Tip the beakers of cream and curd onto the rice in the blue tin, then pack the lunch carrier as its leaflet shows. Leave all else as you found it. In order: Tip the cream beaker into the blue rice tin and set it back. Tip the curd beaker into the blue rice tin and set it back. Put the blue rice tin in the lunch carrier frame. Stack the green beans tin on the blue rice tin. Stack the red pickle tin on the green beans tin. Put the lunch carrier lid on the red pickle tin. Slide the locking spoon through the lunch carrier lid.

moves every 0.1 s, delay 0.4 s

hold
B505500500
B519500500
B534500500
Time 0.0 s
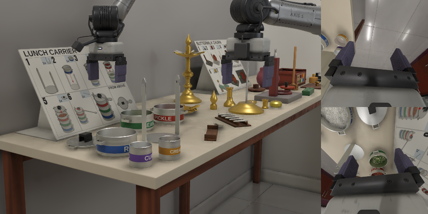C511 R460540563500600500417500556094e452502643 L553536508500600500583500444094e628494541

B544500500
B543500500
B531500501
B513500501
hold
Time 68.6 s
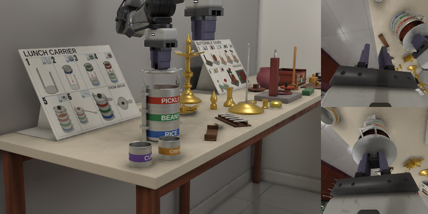C511 R500531560500600500441500581023e474496637 L528509529500600500441501581026e600445495

R498504499499500499500
R499507499
R500510500
R500512500
R500513500
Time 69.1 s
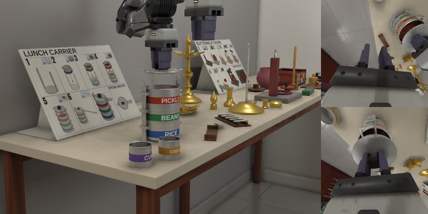C511 R500531560500600500442500581023e474496637 L528509529500600500441501581026e600445495

R500515500
R500516500
R500514500
R500510500500500500520
R500505500
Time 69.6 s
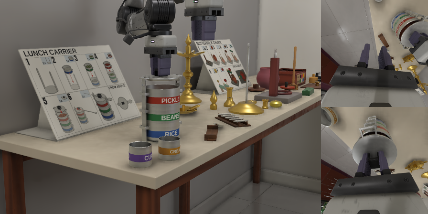C511 R500536560501600499442501581023e474496638 L528509529500600500441501581026e600445495

hold
R500500500
hold
hold
hold
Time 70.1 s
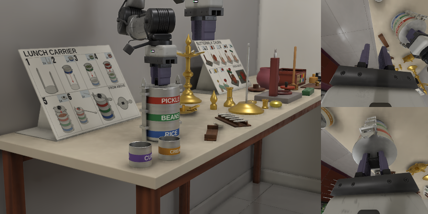C511 R500542560501600499442501581023e475496638 L528509529500600500441501581026e600445495

hold
R500493500
R501484501500500500482
R507474505501498500500e497500499
R516471511501495500500
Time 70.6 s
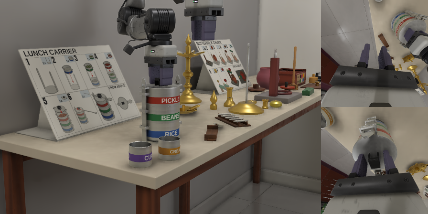C511 R500542560501600499442501581043e475496638 L528509529500600500441501581026e600445495

R530480519502490500500
R542493527503487499500
R548499531503485499500
R547502531503484499500
R543510528503484499500
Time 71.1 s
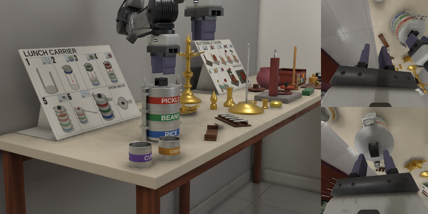C511 R504532563501600500438501578041e475496639 L528509528500600500441501581026e600445495

R539521526504485498500e510501505
R534533522504485498500
R529541519503485498500
R527545518503485497500
R525546518503485497500
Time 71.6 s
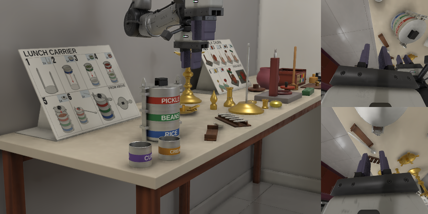C511 R526533577502600505420498560025e482497643 L528509529500600500441501581026e600445495

R523544516503485497500
R521540513502487498500
R516529510501491498500
R511518507501494499500
R505508504
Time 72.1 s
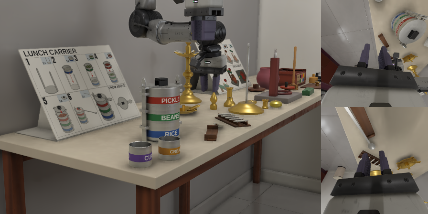C511 R541554587503599512407498537025e487498644 L528509529500600500441501581026e600445495

R501503501
hold
hold
R500507499
R500515499e501499494
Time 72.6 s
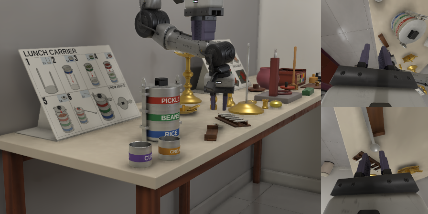C511 R549567592503599515402500522025e493498641 L528509529500600500441501581026e600445495

R500524500e503499491
R499527500
R500523500
R500514500
R500506500
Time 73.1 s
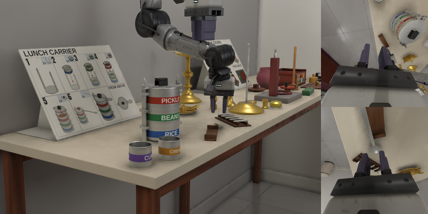C511 R549570592503599515402500522025e493497640 L528509529500600500441501581026e600445495

hold
hold
R500500500500500499481
hold
hold
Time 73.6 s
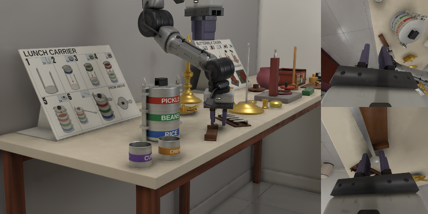C511 R548580592503599515402500522025e496497637 L528509529500600500441501581026e600445495

hold
hold
hold
hold
hold
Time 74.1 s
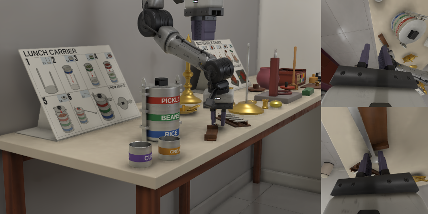C511 R548580592504599515402501522015e495497637 L528509529500600500441501581026e600445495

R500494500
R500485500
R500474500501504500500
R501466501503509499500
R501464501504514498500
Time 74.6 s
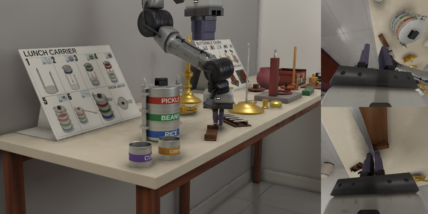C511 R548580592504599515402501522007e495497637 L528509529500600500441501581026e600445495

R501465501505517497500
R501466501506518497500e500500513
R502467501506518497500e502500512
R501467501506519497500e505499513
R502467501506519497500e508499513
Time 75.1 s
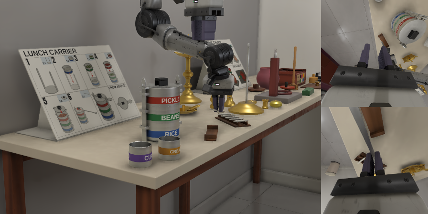C511 R549566592507598517406501533007e493497642 L528509529500600500441501581026e600445495

R501468501506518497500
R501470501506517497500
R500478504505515497500
R499488507505513498500
R498498506504508499500
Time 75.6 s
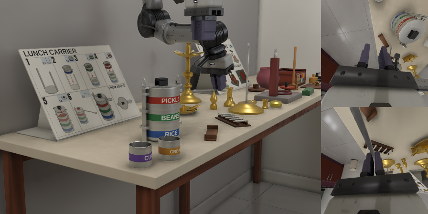C511 R549549593520595523422501562007e495497650 L528509529500600500441500581026e600445495

R499503503502504500500
R499504500501502500500
hold
R500501500500501500500
hold
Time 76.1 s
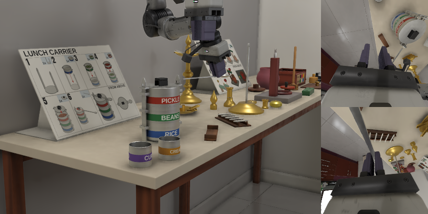C511 R549539595530592525439498580007e499496656 L528509529500600500441500581026e600445495

hold
hold
R499501499
R498501499
R497501498
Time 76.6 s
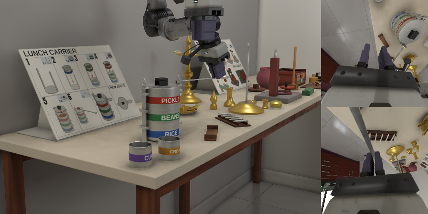C511 R549541595530592525441497581007e499496657 L528509529500600500441501581026e600445495

R496500497
R494500496
R493500495
R493500495
R494500495
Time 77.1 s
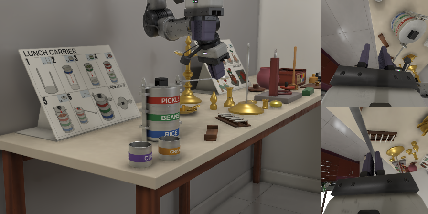C511 R548541595530592525441497581007e498496656 L528509529500600500441501581026e600445495

R496500497
R498500499
hold
hold
R494500495
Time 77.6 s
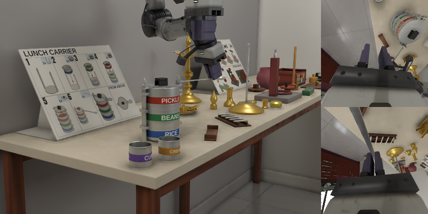C511 R545541592530592525441497581007e497497655 L528509529500600500441501581026e600445495

R486500490499500499500
R477499484
R471499479
R466500475
R465500474e479501480
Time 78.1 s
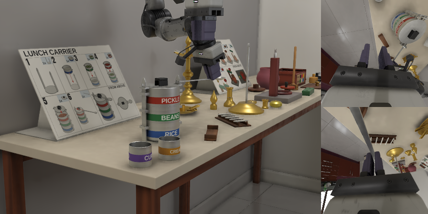C511 R544541591530592525441497581007e496497654 L528509529500600500441501581026e600445495

R470500479
R477500484
R485500489
R489500492
R491500494
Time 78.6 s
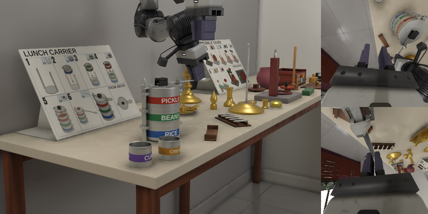C511 R529541580531592524441498581007e488498647 L528509529500600500441501581026e600445495

R493500495
R496500497
R499500499
hold
hold
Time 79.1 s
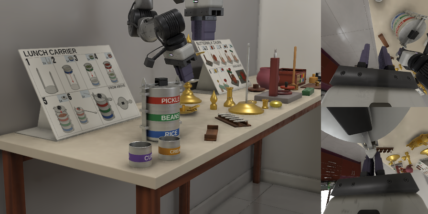C511 R520541575531592525441498581007e484497642 L528509529500600500441501581026e600445495

R500500500500500500509
hold
hold
hold
R502498501
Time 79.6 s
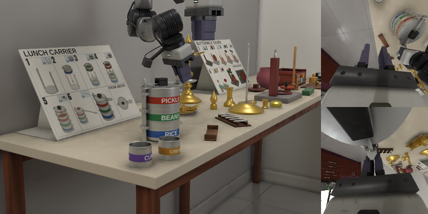C511 R519541574531592524441498581007e483497641 L528509529500600500441501581026e600445495

R505493503
R513492509
R524496517
R530502522
R530506521
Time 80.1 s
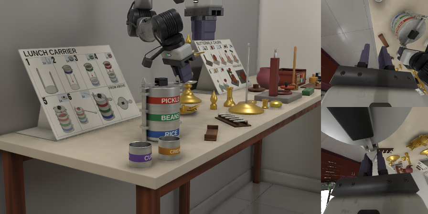C511 R519541574531592524441498581016e483497641 L528509529500600500441501581026e600445495

R519508514
R505508504
R494507497
R491503493
R493501494
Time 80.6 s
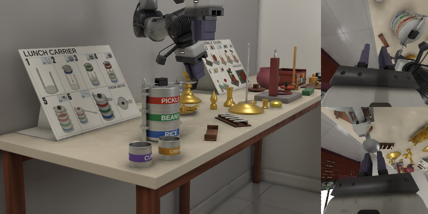C511 R531540582531592525441498581016e489497648 L528509529500600500441501581026e600445495

R496500497
hold
hold
hold
R504497503500500500534
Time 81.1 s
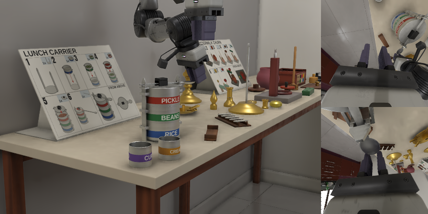C511 R530542582531592524441498581016e489497647 L528509529500600500441501581026e600445495

R509492506
R513480509
R513470509
R512464509
R511464508e507500502
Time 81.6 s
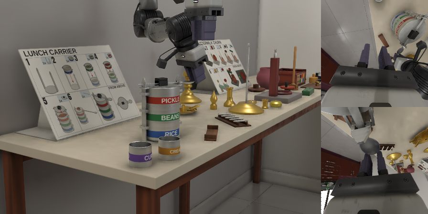C511 R530542582531592524441498581016e489497648 L528509529500600500441501581026e600445495

R508472506500500500500
R505482503
R503492502
hold
hold
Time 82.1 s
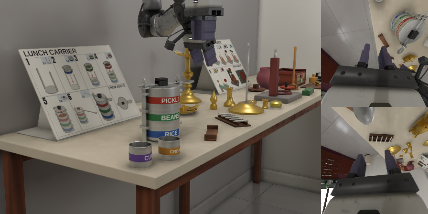C511 R537527586531592524442498581050e493497651 L528509529500600500441501581026e600445495

hold
hold
hold
hold
hold
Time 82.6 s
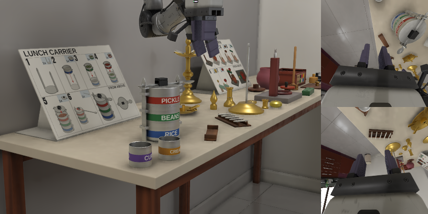C511 R538522587531592524442499581050e495497651 L528509529500600500441501581026e600445495

hold
hold
hold
hold
hold
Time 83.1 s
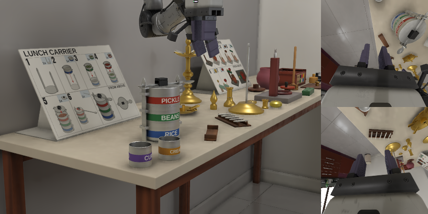C511 R538522587531592524442499581050e495497650 L528509529500600500441501581026e600445495

hold
hold
hold
hold
hold
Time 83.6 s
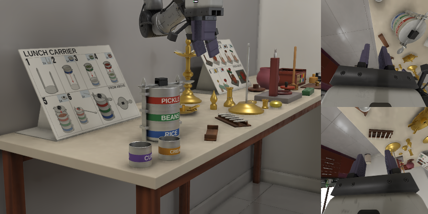C511 R538522587531592524442499581050e495497650 L528509529500600500441501581026e600445495

hold
hold
hold
hold
hold
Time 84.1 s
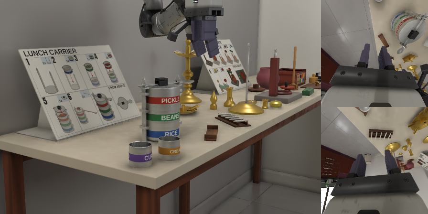C511 R538522587531592524442499581050e495497650 L528509529500600500441501581026e600445495

done
